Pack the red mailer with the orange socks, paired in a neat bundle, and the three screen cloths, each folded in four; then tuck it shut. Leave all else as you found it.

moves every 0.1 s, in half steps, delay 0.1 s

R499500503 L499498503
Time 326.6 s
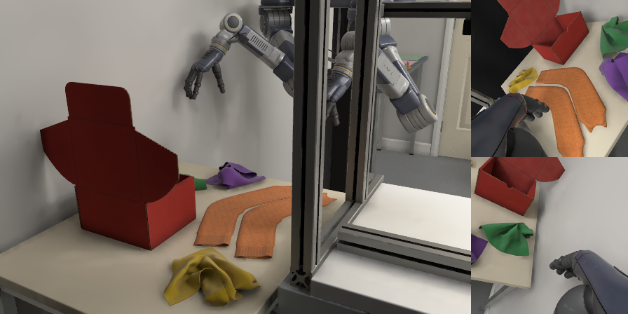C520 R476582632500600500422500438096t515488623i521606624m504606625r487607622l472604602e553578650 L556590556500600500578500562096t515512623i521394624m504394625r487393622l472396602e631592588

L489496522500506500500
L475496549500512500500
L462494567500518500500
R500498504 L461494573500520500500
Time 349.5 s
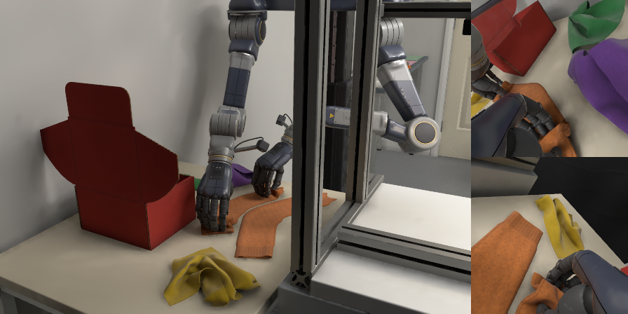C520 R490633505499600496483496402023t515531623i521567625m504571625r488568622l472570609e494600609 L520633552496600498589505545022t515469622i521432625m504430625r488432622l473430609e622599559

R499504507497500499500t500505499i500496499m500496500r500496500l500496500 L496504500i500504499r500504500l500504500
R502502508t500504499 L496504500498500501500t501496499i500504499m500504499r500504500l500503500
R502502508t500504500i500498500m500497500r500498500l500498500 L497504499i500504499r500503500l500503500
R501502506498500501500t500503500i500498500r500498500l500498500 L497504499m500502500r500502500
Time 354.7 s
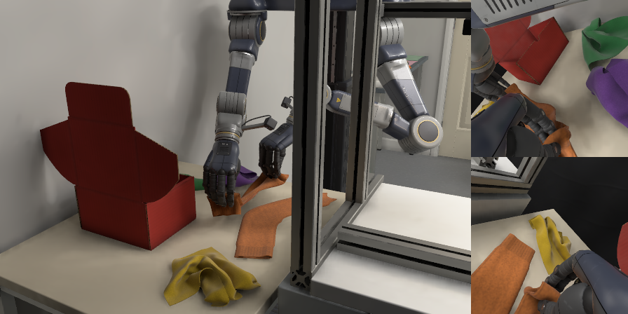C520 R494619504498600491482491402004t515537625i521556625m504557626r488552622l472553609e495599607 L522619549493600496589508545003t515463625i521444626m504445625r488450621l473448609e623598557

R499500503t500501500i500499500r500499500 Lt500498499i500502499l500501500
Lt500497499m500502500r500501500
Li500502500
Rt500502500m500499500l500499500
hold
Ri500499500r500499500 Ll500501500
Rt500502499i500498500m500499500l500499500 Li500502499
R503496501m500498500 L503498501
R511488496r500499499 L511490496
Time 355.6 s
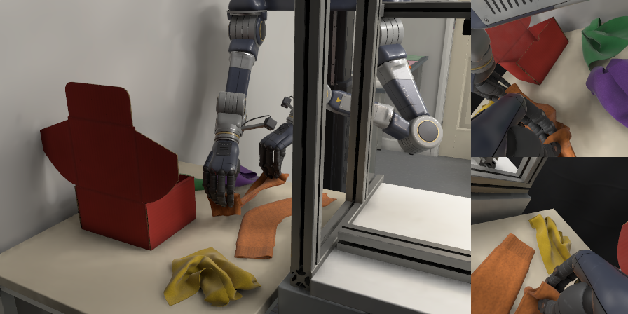C520 R494619504498600492483491402003t515538625i521556626m504556626r488550622l472552609e495599607 L522619549493600496589508545002t515462625i521445626m504446626r488452621l473450609e622598557

R520482491 L520482491
R523482487 L524482486
R524488486 L524490486
R529498486 L527498487
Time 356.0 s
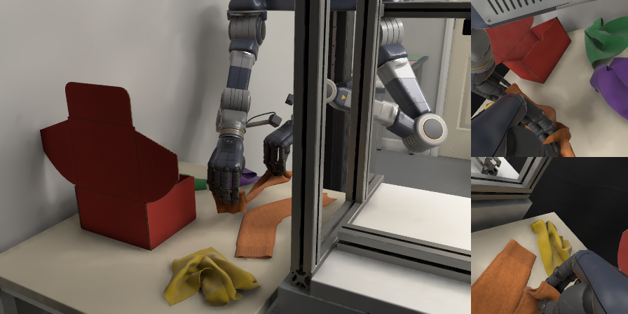C520 R498616502498600492482491402002t515538625i521555626m504555626r488549621l472551609e495597604 L526616547493600496589508545002t515462625i521445626m504446626r488452621l473450609e626596556

R529506486 L531506485
R531514485 L531516485
R530520483 L531520485
R528524484 L529526486
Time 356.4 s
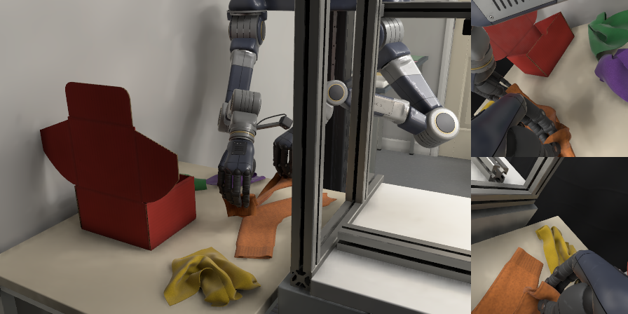C520 R504618499498600492483492402002t515538625i521555626m504555626r488549621l472551609e497596601 L532618543493600496589508545002t515462625i521445626m504446626r488452621l473450609e634593557

R524526486 L526528485
R524530489 L523530487
R520530491 L520530491
R515526494 L517528493
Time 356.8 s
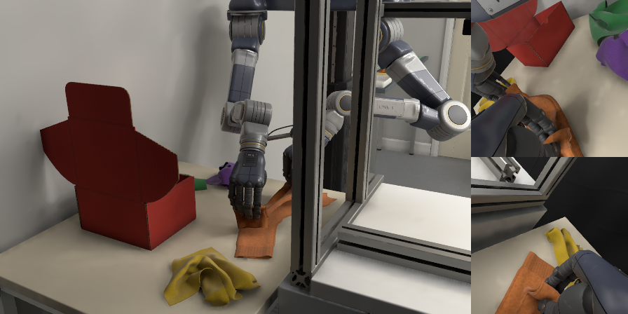C520 R510624495498600492483492402002t515538625i521555626m504555626r488549621l472551609e499595600 L538624539493600496589508545002t515462625i521445626m504446626r488452621l473450609e642589560

R511524496 L513524495
R510524497 L510522497
R506518499 L506520499
R503510501 L503510501
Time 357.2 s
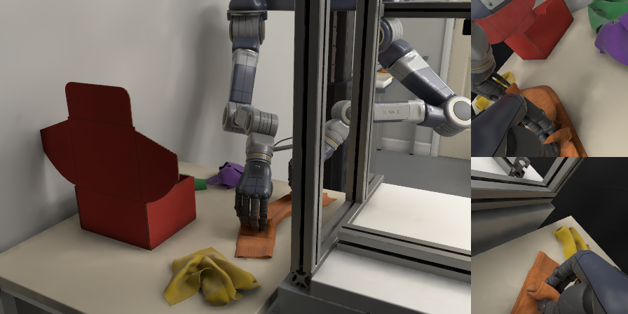C520 R513630493498600492483491402002t515538625i521555626m504555626r488549621l472551609e501595599 L541630538493600496589508545002t515462625i521445626m504446626r488452621l473450609e646587561

hold
hold
hold
R497502504 L497504502
R497506506 L495508503
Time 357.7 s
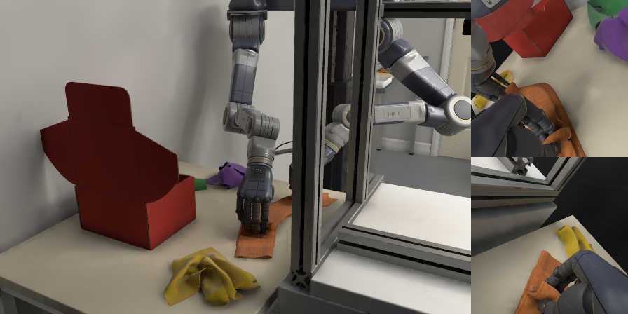C520 R513631493498600492483491402002t515538625i521555626m504555626r488549621l472551609e501595599 L541631538493600496589508545002t515462625i521445626m504446626r488452621l473450609e646586562

R497508506 L496508505
R497508504m500500499 L496506505
R497504499504500500500t499500500i500501500m500502500r500503501l500503500 L497504504t500499500i500500499m500499500r499497501l499497501
R498502497508500498500t500499500i500502500m500503500r500507501l500506500 L502504503t501501500i500499500m500498500r499493501l500494500
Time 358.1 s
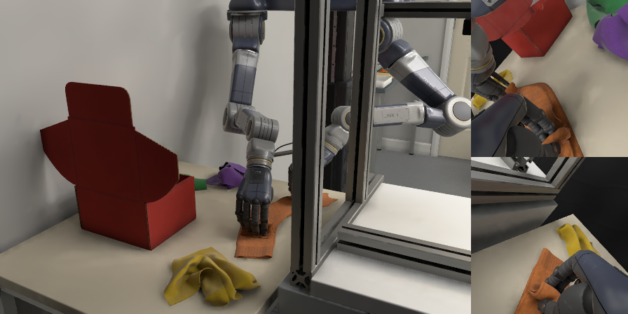C520 R513632494498600491483491402002t515538624i521555626m504555626r488549621l472551609e501596600 L541632538493600496589508545002t514462625i521445626m504446626r488452621l473450609e645587562

R497502495508500498500t500491500i500510500m500510500r500517501l500514500 L505504504501500497500t501508500i500492500m500491500r500489500l499486501
R496502493t500497500i500503500m500503500r500508500l500507500 L506502506t501504500i500498500m500496500r500492500l500493500
R498502492t500489500i500510500m500509500r500509499l500510500 L505502504501500497500t501513500i500490500m501489500r501491499l500489500
R499500494502500499500t499494500i500503500m500502500r500502499l500504500 L505502504501500497500t500508500i500495500m501494500r500495500l501496499
